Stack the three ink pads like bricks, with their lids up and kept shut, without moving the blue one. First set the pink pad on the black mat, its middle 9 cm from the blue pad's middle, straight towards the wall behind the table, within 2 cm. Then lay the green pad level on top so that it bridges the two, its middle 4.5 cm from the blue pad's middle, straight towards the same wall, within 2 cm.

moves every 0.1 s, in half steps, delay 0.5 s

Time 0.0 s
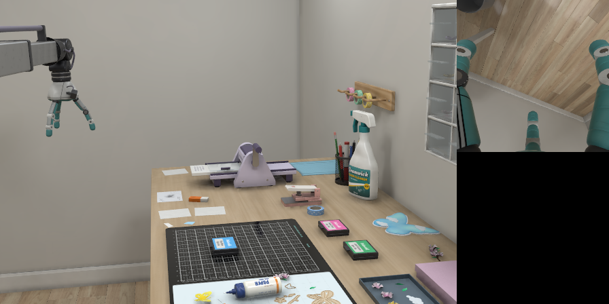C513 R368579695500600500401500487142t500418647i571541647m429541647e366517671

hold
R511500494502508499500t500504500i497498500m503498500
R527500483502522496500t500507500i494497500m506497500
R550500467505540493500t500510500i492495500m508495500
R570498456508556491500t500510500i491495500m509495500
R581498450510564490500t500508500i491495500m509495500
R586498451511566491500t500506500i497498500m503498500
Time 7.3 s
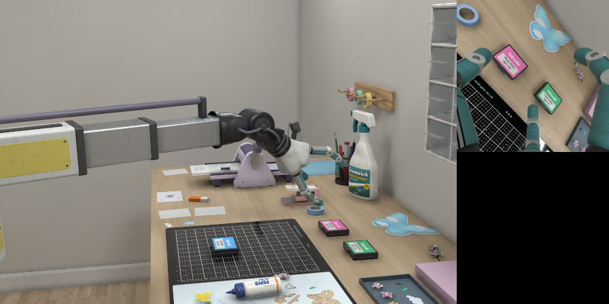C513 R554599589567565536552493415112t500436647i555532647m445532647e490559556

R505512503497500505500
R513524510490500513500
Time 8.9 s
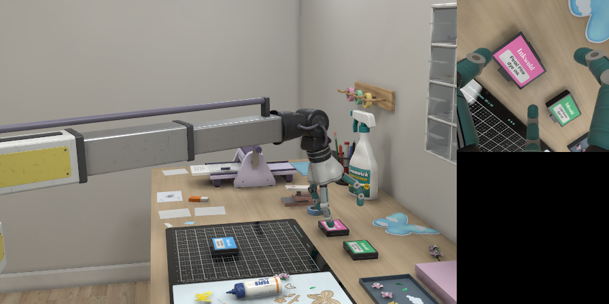C513 R566622599526596508557491418112t500436647i555532647m445532647e526562581

R505500503
hold
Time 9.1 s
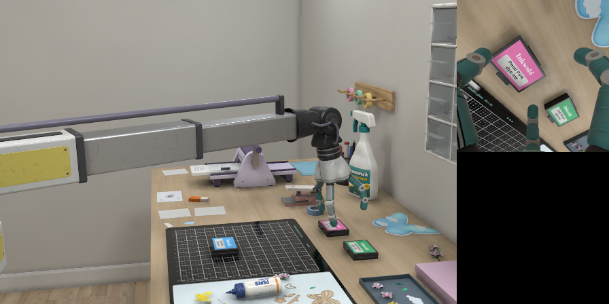C513 R568623600518598503558491419112t500436647i555532647m445532647e535562587

hold
hold
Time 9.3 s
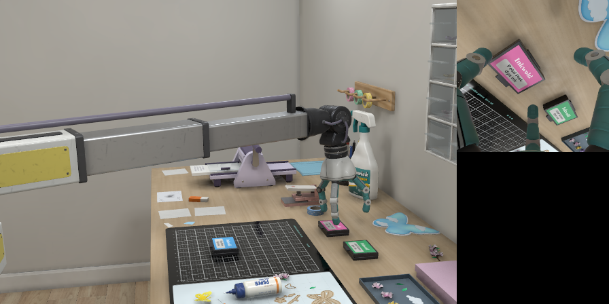C513 R571624602508600496559492420112t500436647i555532647m445532647e542562592

R500504500
R500518500e503518500
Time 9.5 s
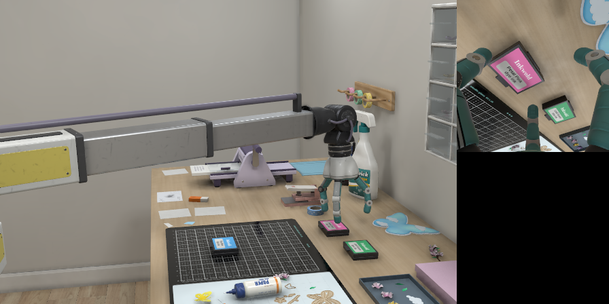C513 R571624603505600494560492421112t500436647i555532647m445532647e546562595

R500534500e503534500
R500544500e503542500
R500542500e503542500
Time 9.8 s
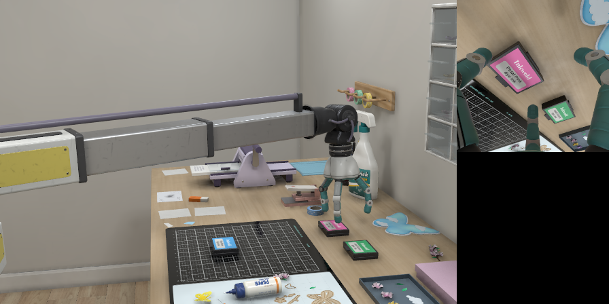C513 R571624603504600493560492421112t500436647i555532647m445532647e547562595

R500528500e503530500
hold
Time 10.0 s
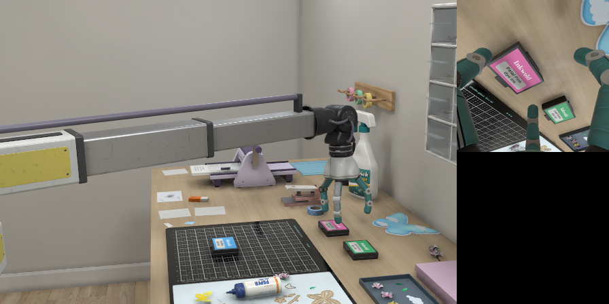C513 R571624603504600494560492421112t500436647i555532647m445532647e547563595

R500504500498500501500
hold
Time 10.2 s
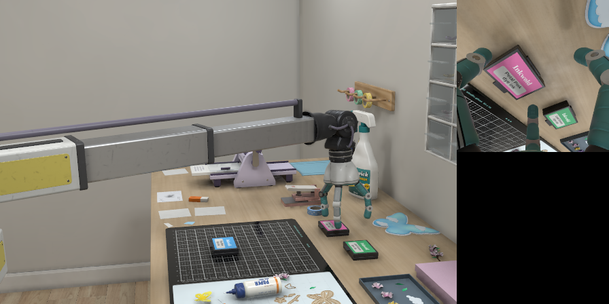C513 R571629603504600494560492421112t500436647i555532647m445532647e547566595

hold
Rt500502500m511494500
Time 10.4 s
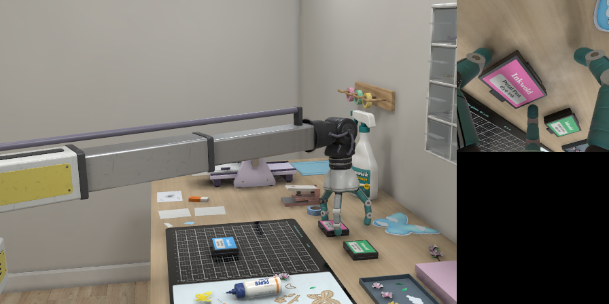C513 R571633603504600494560493421112t500436646i555532647m445532647e547571595

Rm514492501
Rt500521500m514492500
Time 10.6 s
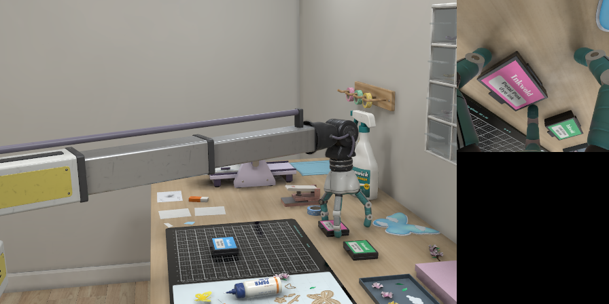C513 R571633602503600495560494420112t500436646i555532647m445532647e548572594

Rt500521501m513492500
Rm512493500
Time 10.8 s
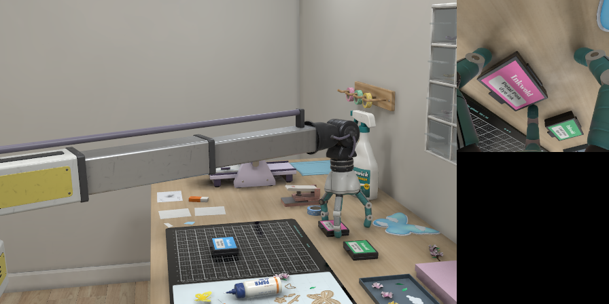C513 R572633602502600496560495420112t500436646i555532647m445532647e548572594

Rm512491499
R505502496m510489499
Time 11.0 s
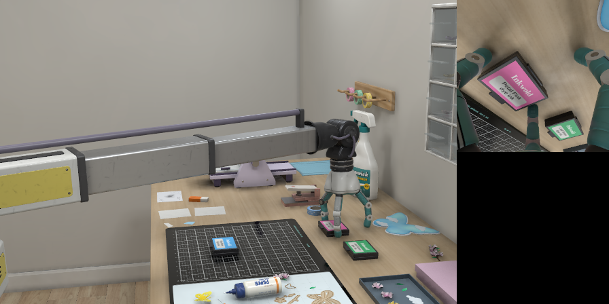C513 R571633603502600495560495420107t500437646i555532647m450529647e548572594

R505502496m507489498
hold
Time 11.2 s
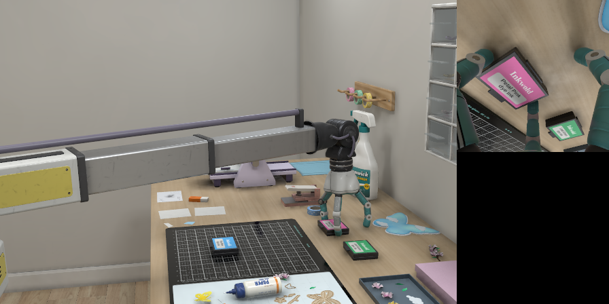C513 R571633603502600496560495420101t500438646i555532647m457525648e548572594

Rt500516500m506490499
R503502497m505490499
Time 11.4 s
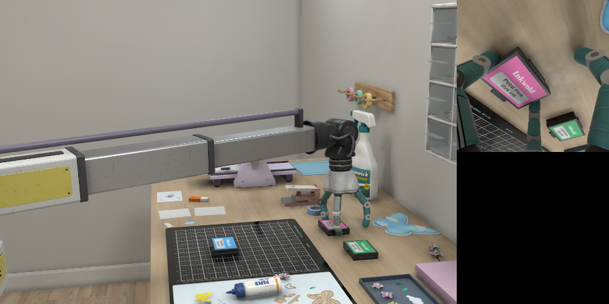C513 R571633603502600496560495420096t500444647i555532647m460526648e548572595

hold
Rm505490499
R503492497e495490507
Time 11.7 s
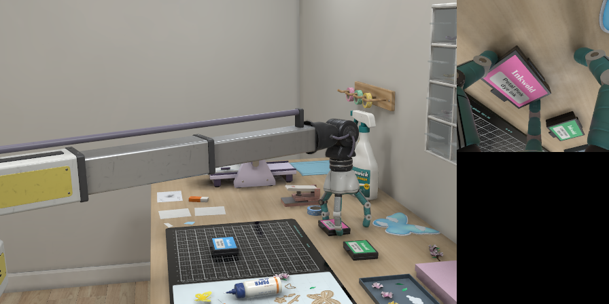C513 R571633603502600496560495420095t500443647i555532647m462526648e548572594

R503476497m504489499e495474507
R502460499t500513499m507487498e495462507
R498454501t500511499m509486498e497456505
R500464500m510486498e498464504
R500480500t500510499e498480501
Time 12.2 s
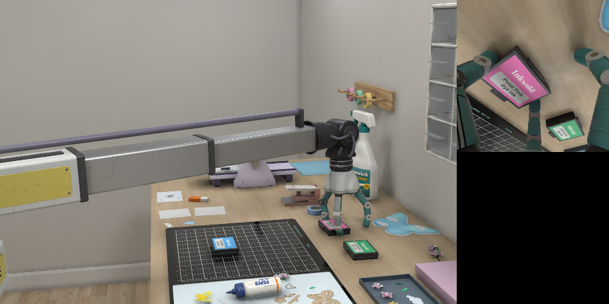C513 R571633603502600496560496420095t500443647i555532647m462526648e548572594

R498494501
R500500500
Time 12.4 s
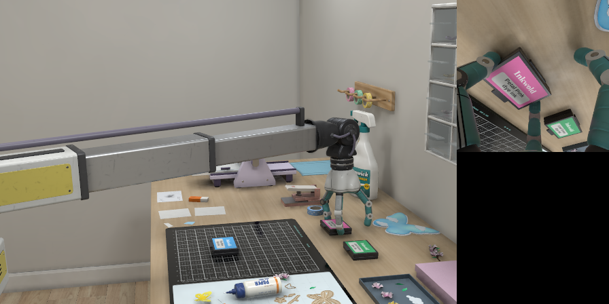C513 R572632602503600495560494420095t500446648i555532647m459527648e548570594

hold
hold
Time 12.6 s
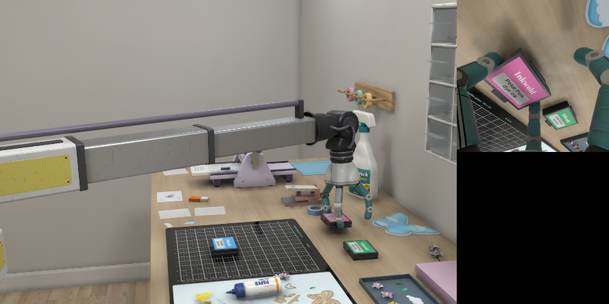C513 R572627602503600494560493420095t500447648i555532647m458528648e548565595

R482500491
R461500480
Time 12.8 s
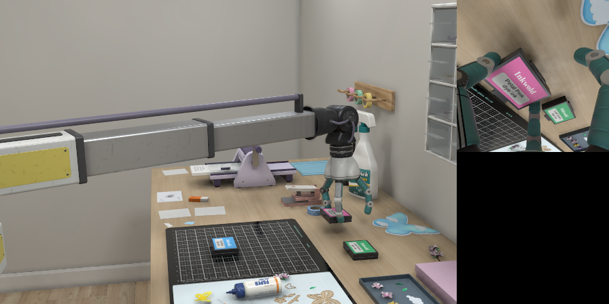C513 R572624602503600494560493420095t500447648i555532647m458527648e547563595

R438498468
R423500459500502500500
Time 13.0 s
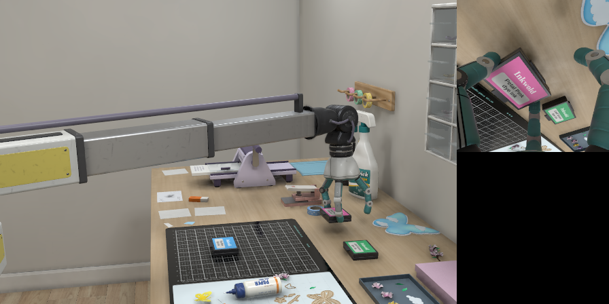C513 R571624603504600494560493420095t500447647i555532647m459527648e547563595

R415500455
R414500454
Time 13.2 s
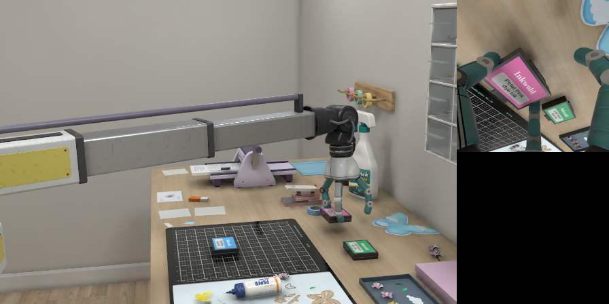C513 R572624603504600494560493420095t500447647i555532647m459527648e547563595

R417500454
R417500454
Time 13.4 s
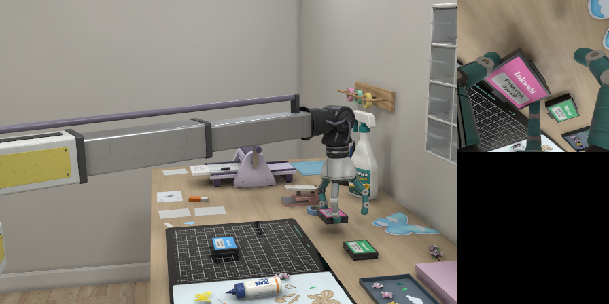C513 R568624601504600494560493420095t500446647i555532647m459527648e543563593

R415500455
R418500456498502501500
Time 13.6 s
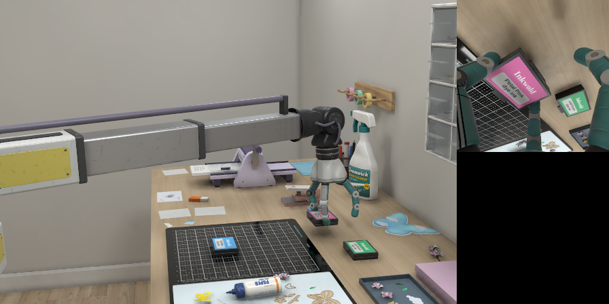C513 R560624596504600494560493420095t500446647i555532647m459527648e535563589

R427500461
R438500468
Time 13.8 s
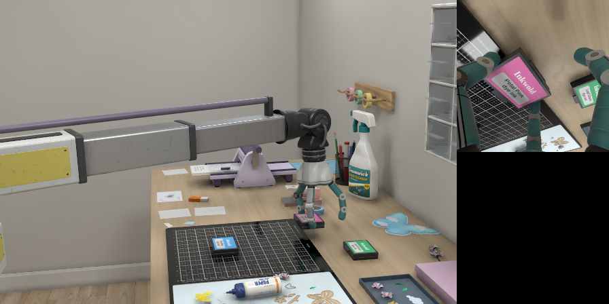C513 R550624592504600494559493420095t500446647i555532647m459527648e526563584

R453500476
R468500482
